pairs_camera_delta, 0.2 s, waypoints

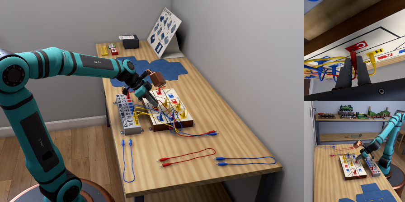R 17 11 1415, 65 68 35, 7 -50 86, 11. Camera 1604, 1 -86 -51

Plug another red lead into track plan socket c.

position x=-1 y=+8 z=+4 rotation rx=-0.1 ry=-0.2 rz=+0.5 grip=-11
